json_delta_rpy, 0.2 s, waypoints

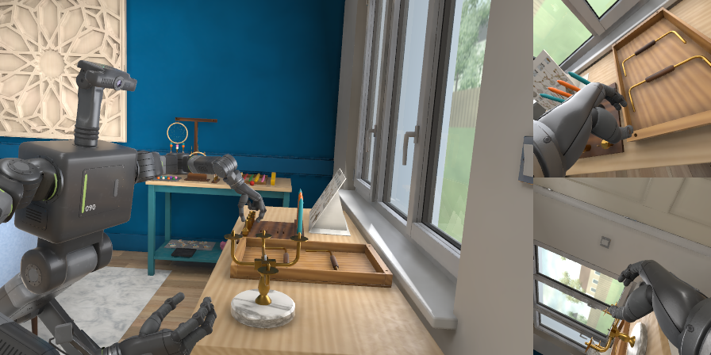R 583 -278 170, 11 90 42, 99 -15 5, 50, tips 15 14 125, 24 79 125, 6 79 125, -10 40 66, -21 39 59. L 367 470 134, 0 -2 -100, -87 -50 1, 40, tips 15 -19 124, 23 -74 125, 6 -74 125, -10 -40 66, -21 -39 60. Base. Camera 939 -850 499, -36 92 -14, 93 37 5

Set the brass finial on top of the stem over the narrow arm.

{"right": {"position": {"x": -0.6, "y": 0.3, "z": -1.0}, "rotation": {"roll": -0.1, "pitch": 0.1, "yaw": 0.0}, "thumb": {"thumb_x": 0.1, "thumb_y": 0.1, "thumb_z": 0.0}, "index": {"index_x": 0.0, "index_y": 0.1, "index_z": 0.0}, "middle": {"middle_x": 0.0, "middle_y": -0.2, "middle_z": 0.0}, "ring": {"ring_x": 0.0, "ring_y": 0.7, "ring_z": -0.4}, "little": {"little_x": 0.3, "little_y": 0.0, "little_z": 0.0}}, "left": {"position": {"x": -28.6, "y": 48.7, "z": -19.9}, "rotation": {"roll": 0.4, "pitch": 0.3, "yaw": 9.0}, "grip": 0.42, "thumb": {"thumb_x": 0.4, "thumb_y": -0.2, "thumb_z": 0.5}, "index": {"index_x": 0.0, "index_y": -0.2, "index_z": 0.0}, "middle": {"middle_x": -0.1, "middle_y": 0.6, "middle_z": 0.1}, "ring": {"ring_x": -0.1, "ring_y": -0.1, "ring_z": -0.8}, "little": {"little_x": 0.3, "little_y": -0.2, "little_z": 0.3}}, "base": {"forward": 0.0, "left": 0.1, "turn_left": 0.0}}
